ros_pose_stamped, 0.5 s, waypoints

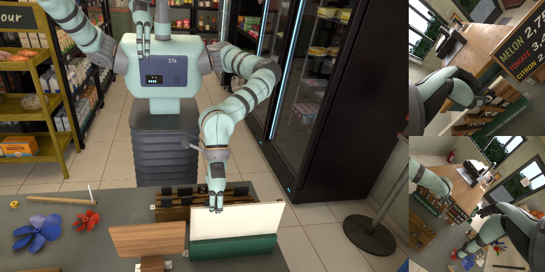R 403 -41 540, 0 0 -100, 100 0 0, 81, tips 13 -10 103, 18 89 104, 3 90 105. L 639 116 222, -3 0 -100, -100 -1 3, 20, tips 13 -22 105, 18 -54 105, 4 -54 105. Base. Camera 1074 8 701, -83 14 -53, 14 99 5
right_pose: {position: {x: 0.4033, y: -0.0407, z: 0.5403}, orientation: {x: 0.707, y: 0.707, z: 0.000, w: 0.001}}
right_gripper: {position: 0.0806}
right_thumb: {thumb_x: 0.0126, thumb_y: -0.0103, thumb_z: 0.1033}
right_index: {index_x: 0.0178, index_y: 0.0890, index_z: 0.1043}
right_middle: {middle_x: 0.0034, middle_y: 0.0896, middle_z: 0.1053}
left_pose: {position: {x: 0.6391, y: 0.1160, z: 0.2215}, orientation: {x: 0.711, y: -0.703, z: -0.013, w: 0.010}}
left_gripper: {position: 0.0200}
left_thumb: {thumb_x: 0.0128, thumb_y: -0.0219, thumb_z: 0.1046}
left_index: {index_x: 0.0178, index_y: -0.0545, index_z: 0.1052}
left_middle: {middle_x: 0.0040, middle_y: -0.0545, middle_z: 0.1046}
base: {forward: 0.0000, left: 0.0000, turn_left: 0.000}

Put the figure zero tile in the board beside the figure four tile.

right_pose: {position: {x: 0.4036, y: -0.0405, z: 0.5403}, orientation: {x: 0.707, y: 0.707, z: -0.001, w: 0.001}}
left_pose: {position: {x: 0.6403, y: 0.1157, z: 0.1703}, orientation: {x: 0.711, y: -0.703, z: -0.008, w: 0.008}}
left_gripper: {position: 0.0253}
left_thumb: {thumb_x: 0.0126, thumb_y: -0.0195, thumb_z: 0.1036}
left_index: {index_x: 0.0178, index_y: -0.0608, index_z: 0.1053}
left_middle: {middle_x: 0.0040, middle_y: -0.0616, middle_z: 0.1046}
base: {forward: 0.0002, left: 0.0000, turn_left: 0.000}
